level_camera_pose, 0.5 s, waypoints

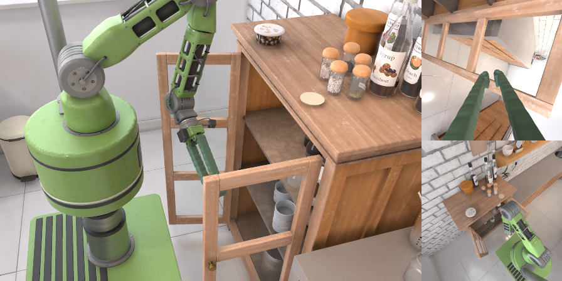R 31 897 866, 38 56 -74, 50 -80 -34, 14. Camera 1898, 1 62 78, 100 -2 0
R508724466538556426550420466014

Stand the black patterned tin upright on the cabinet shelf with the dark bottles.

R515708493544567440540426447060
